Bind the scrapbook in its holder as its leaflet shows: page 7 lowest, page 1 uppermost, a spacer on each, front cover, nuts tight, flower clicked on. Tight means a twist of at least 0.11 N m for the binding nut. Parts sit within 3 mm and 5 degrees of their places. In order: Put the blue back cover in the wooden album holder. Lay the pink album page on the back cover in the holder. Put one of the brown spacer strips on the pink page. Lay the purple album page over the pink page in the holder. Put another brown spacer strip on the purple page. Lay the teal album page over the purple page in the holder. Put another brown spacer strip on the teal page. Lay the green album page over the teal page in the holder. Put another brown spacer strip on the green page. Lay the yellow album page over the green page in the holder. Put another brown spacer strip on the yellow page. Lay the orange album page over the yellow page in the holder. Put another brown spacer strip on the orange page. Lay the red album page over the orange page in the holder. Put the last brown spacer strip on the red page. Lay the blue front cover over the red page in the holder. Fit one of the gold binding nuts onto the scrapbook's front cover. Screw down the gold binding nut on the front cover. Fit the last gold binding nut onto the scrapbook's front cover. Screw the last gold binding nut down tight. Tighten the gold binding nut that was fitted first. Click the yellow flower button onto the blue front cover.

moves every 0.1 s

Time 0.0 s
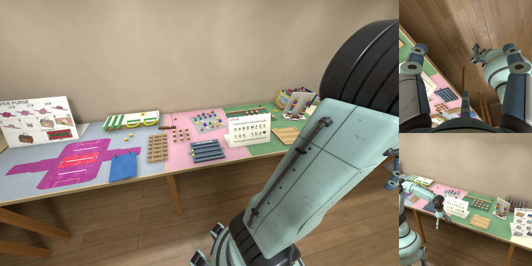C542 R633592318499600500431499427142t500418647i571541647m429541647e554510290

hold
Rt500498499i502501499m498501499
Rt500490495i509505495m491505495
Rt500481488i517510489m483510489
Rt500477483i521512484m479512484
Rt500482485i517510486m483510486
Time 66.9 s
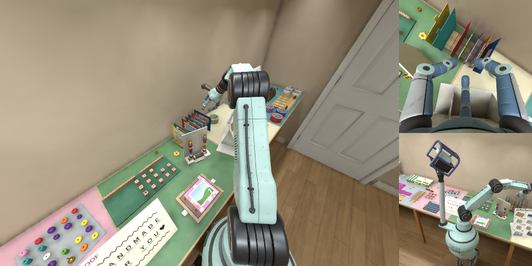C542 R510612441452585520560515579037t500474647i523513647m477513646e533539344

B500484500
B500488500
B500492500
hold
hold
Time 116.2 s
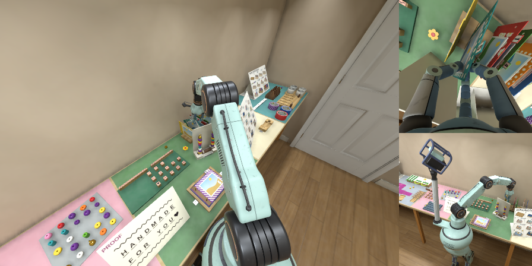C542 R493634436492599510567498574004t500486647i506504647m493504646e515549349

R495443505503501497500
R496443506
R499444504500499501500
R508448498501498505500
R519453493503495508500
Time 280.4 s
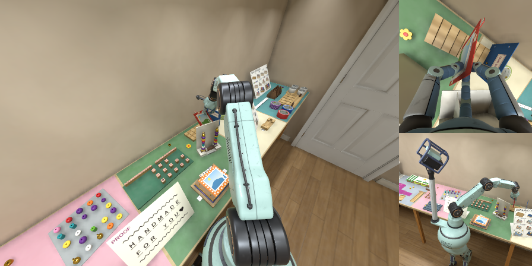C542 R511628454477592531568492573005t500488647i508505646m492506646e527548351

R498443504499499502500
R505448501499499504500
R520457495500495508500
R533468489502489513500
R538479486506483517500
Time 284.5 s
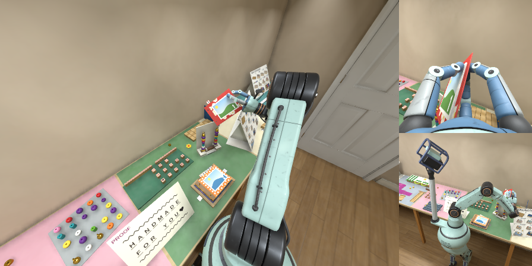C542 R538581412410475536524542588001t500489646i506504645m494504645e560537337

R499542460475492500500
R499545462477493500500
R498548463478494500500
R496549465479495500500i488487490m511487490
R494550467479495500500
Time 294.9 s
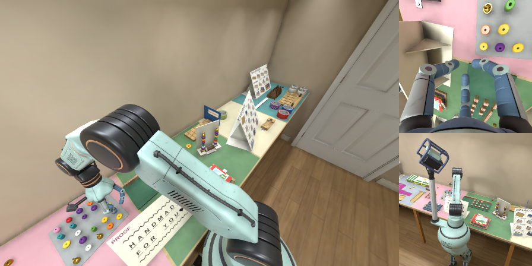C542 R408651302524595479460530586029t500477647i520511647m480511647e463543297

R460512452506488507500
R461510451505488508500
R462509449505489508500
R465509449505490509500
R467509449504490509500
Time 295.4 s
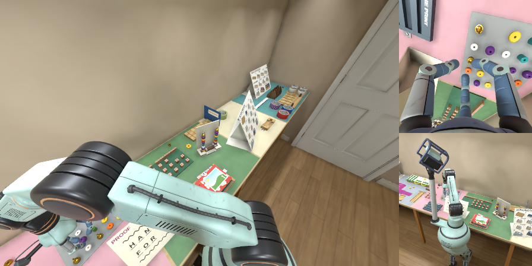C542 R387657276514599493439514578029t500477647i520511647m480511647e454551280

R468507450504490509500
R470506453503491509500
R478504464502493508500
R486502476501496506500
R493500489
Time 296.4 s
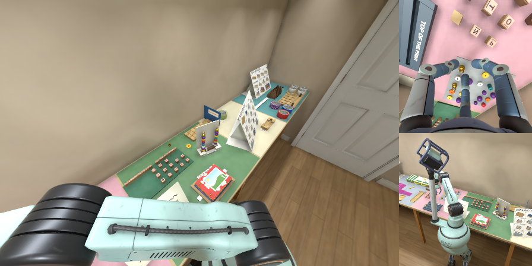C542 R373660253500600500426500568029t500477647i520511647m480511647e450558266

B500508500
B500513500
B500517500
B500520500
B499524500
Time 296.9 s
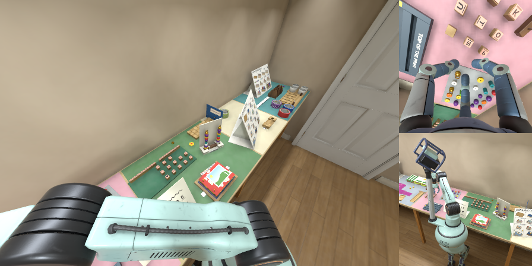C542 R373660253500600500426500568029t500477647i520511647m480511647e450558267

B499527500
B499530500
B500532500
B500535500
B500536500
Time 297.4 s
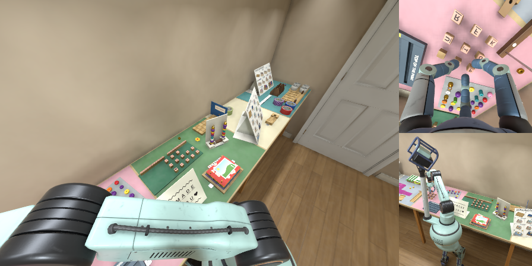C542 R373660253500600500426500568029t500477647i520511647m480511647e450558266

B499538500
B499538500
B499538500
B500538500
B500537500
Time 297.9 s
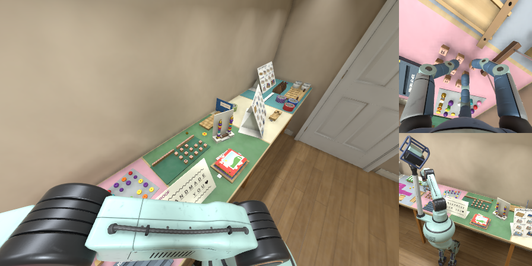C542 R373660253500600500426500568029t500477647i520511647m480511647e450558266

B500535500
B499534499
B499532499
B499530500
B500526501
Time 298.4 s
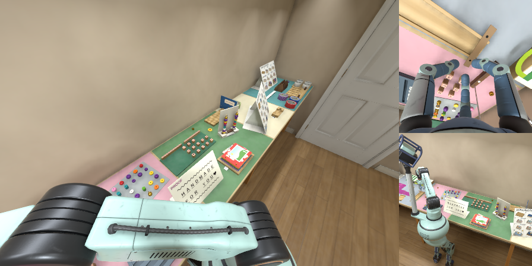C542 R373660253500600500426500568029t500477647i520511647m480511647e451558267

B500523500
B500519500
B500516500
B500511500
B500507500
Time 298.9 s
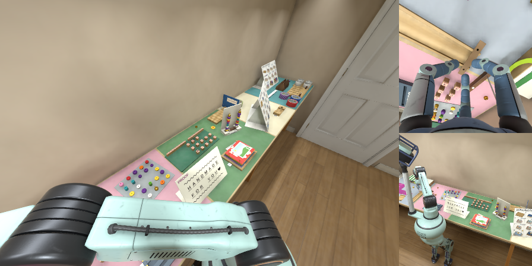C542 R373660253500600500426500568029t500477647i520511647m480511647e450558267

hold
hold
hold
hold
hold
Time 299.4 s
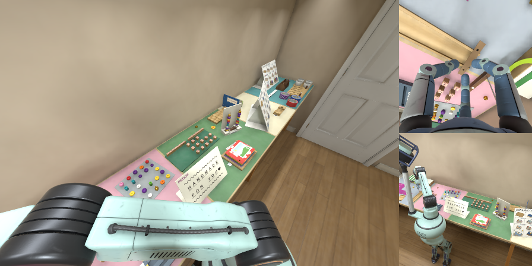C542 R373660253500600500426500568029t500477647i520511647m480511647e450558266

R501504498501499500500
R501508496501499499500
R500514497502499499500
R497518501502499499500
R494520511500500500500
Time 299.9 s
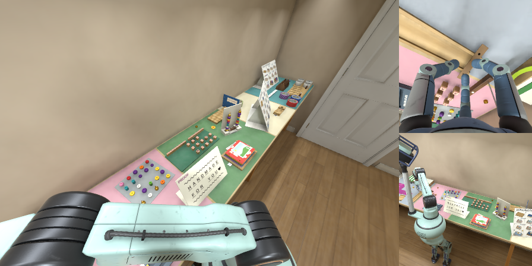C542 R373666253502600502425500566029t500477647i520511647m480511647e448562265

R492519519499501501500
R493514519498502501500
R495507514498502501500
R498503508
R499501503
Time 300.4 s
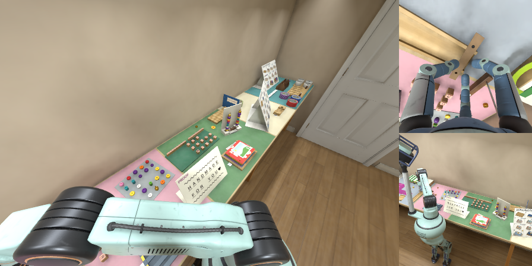C542 R370671260500600500427501568029t500477647i520511647m480511647e445567269

hold
hold
R500504500
R500508499
R500511499
R499512500
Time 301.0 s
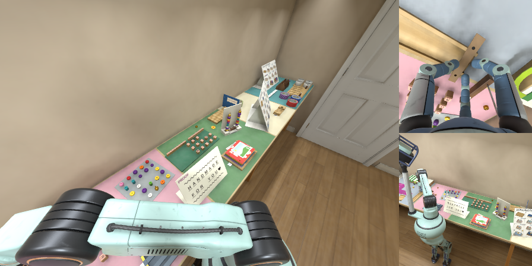C542 R370674260500600500427501568029t500477647i520511647m480511647e445569269

R499511500
R500509500
R501507500
R501506500
hold
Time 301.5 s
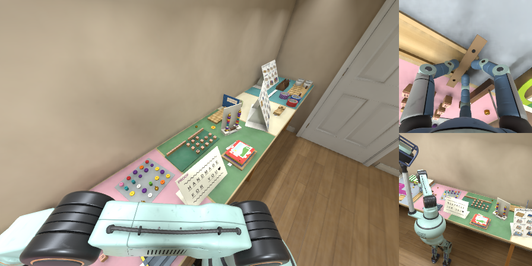C542 R369678260500600500427500568028t500477647i518511646m480511647e444571269

Ri502501501
Rt500501500i503501501
Ri504501501
Ri503500501m503497500
Ri502500501
Rm504497500
Rm504497500
Rt500502499i500499500m501498499
Rt500503499i499498500m502498499
hold
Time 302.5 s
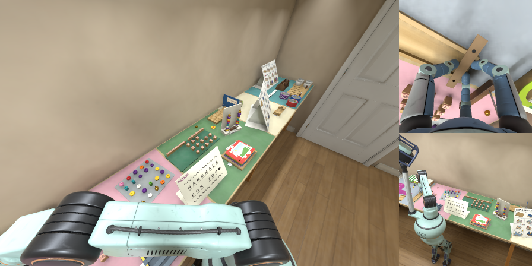C542 R370679260500600500427500568025t500477647i517511646m484510647e444572269

Rm502498499
hold
R500497500
R500491500
R504482502501500499500
R511475505501500497500
R524471511501500494500
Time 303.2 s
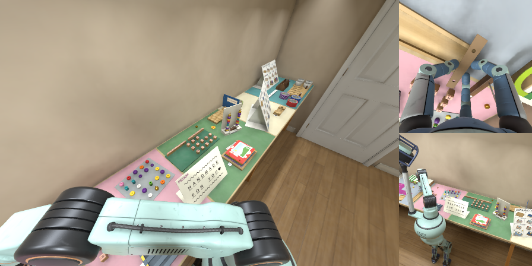C542 R372672261502600501427501568025t500477647i517510646m484510647e446566269

R536473517502499490500
R544473523503499488500
R547474528503500487500
R548474533503502487500
R546475536502503488500i499499499m501497499
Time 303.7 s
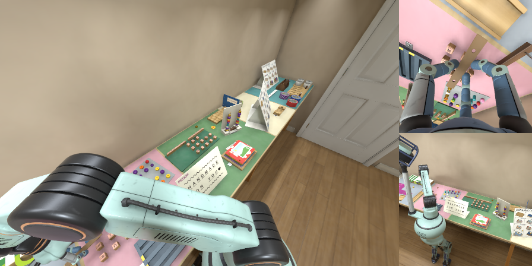C542 R395657275521598505428512569025t500477647i517510646m484510647e455549276

R544476539501504489500
R542477543501505490500
R540479545501506492500
R538481548501507493500
R536484550501509495500
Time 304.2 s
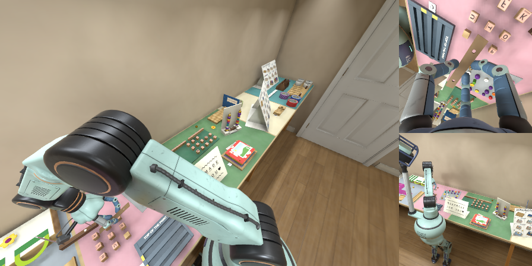C542 R418645297536593503438521576025t500477647i516511646m484510646e466537287

R535486553500511496500
R534487555500511498500
R533489556501512499500
R533492556501513501500
R532495556501513502500
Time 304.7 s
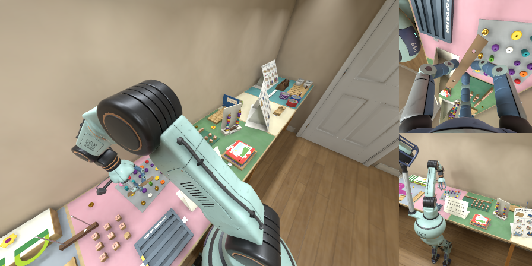C542 R436639326537593495457522587025t500477647i516511646m484510646e477530301

R532496556502513503500
R533497556503514504500
R535498555503514504500
R536499554504514504500
R538500553504514504500
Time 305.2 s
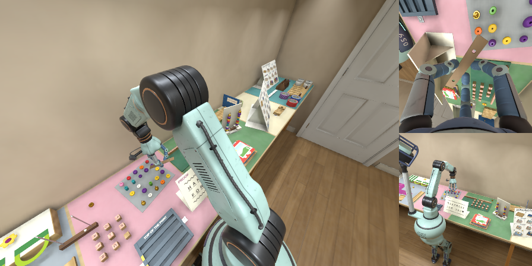C542 R452638353529595490477517596025t500477647i516511646m484510646e489529314

R539501550504513505500
R542502548505513505500
R545502547506513504500
R547502544506513504500
R549503542506514504500
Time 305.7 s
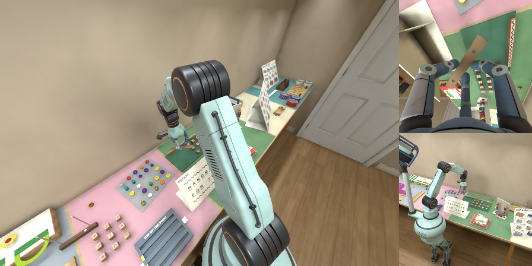C542 R476639382517598492503508600025t500477647i516511646m484510646e501529324

R551504538506513504500
R553505534505513503500
R556506530505513503500
R557507526506513503500
R560507521506514502500
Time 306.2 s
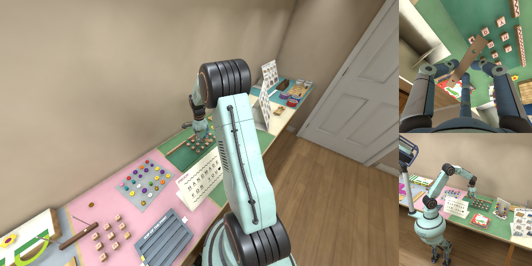C542 R505642400508600498528500596025t500477647i516511646m484510646e515530331

R562509515505514502500
R562511509504513502500
R562513502503513501500
R560515493502514501500
R557518485501514502500
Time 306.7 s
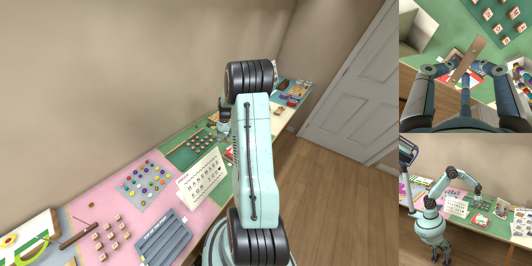C542 R535647404504600502550496587025t500477647i516511646m484510646e530530335

R551521476499513502500
R544523470498513502500
R530525473498510501500
R517525480498506501500i500498500m500498500
R508521489
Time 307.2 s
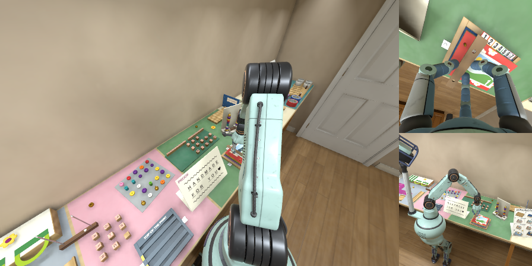C542 R558661390500600499568501573025t500477647i516511646m484510647e541532337

R503513496
R500507499
hold
hold
hold
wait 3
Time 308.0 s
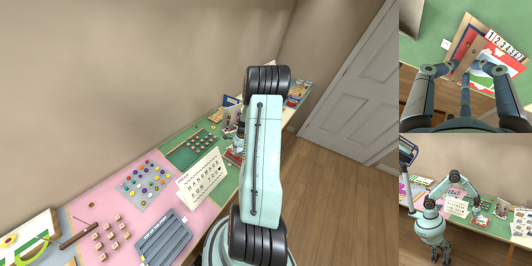C542 R559664389500600499568501573025t500477647i517510646m484510647e542534339

hold
R499501499
R497502498
R495503496
R495503496
R497504497
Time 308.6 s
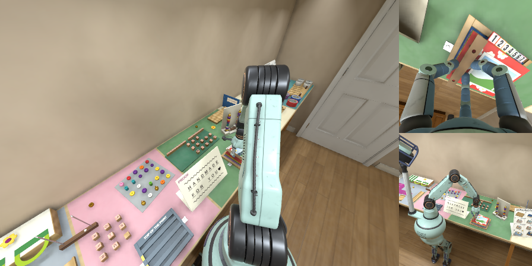C542 R557665388500600499568501573025t500477647i517510646m484510647e541534339

R499505499
R499505500
R500504500
R500503500
R500503500
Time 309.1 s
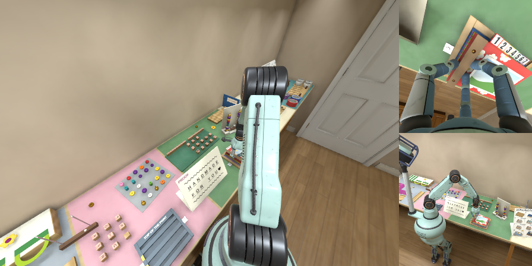C542 R557668388500600499568501573025t500477647i517510646m484510647e541535340

hold
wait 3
Rm501498499
Rt500501500i500499500m501499500
Rt500499500i501500500m499500500
Rt500498500i502501500m498501500
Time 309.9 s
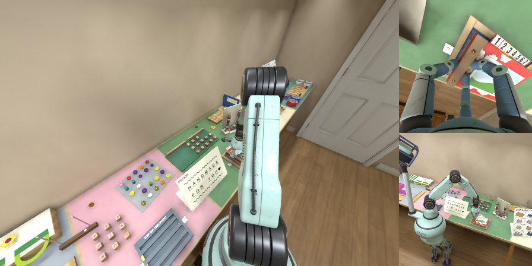C542 R557668388500600499568501573026t500476647i517510646m484510647e541535340

Rt500496500i504502500m496502500
Ri504502500m496502500
Rt500499500m495503500
Ri502501501
Rm498501500
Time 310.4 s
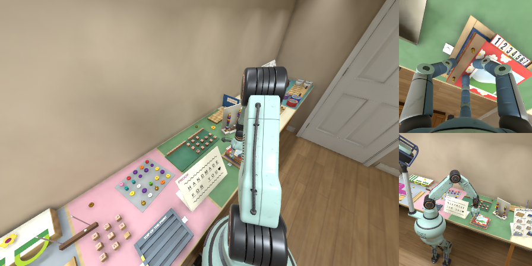C542 R557668388500600499568501573036t500473647i521513646m478513647e541535340

Ri502500500
Ri501500500
R500497499
R500493499
R497485504501500500500
R493475511502500500500
